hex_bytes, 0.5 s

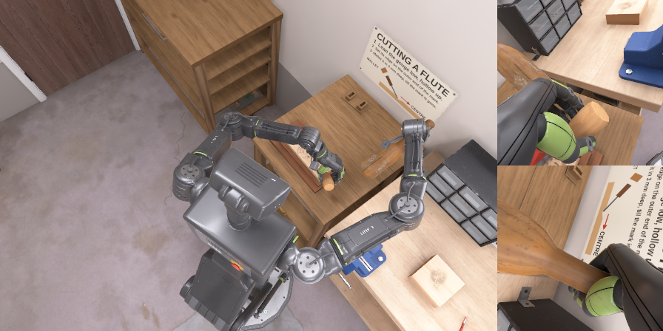R 607 1205 642, 60 77 -22, -6 31 95, 0, tips 15 45 121, 22 48 125, 5 41 121, -12 47 122, -27 47 108. L 272 1268 517, -6 96 -28, -99 -4 9, 32, tips 16 -22 124, 21 -70 125, 4 -68 125, -12 -64 121, -27 -66 109. Base. Camera 2278, -2 91 42, 100 2 0

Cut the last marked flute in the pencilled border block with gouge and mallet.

92F71B82F876589AE8FF58008008008008008008008008008008008008008008008B37CB96B6C2646C43D177F2801800800800800800800800800800800800800800800800800
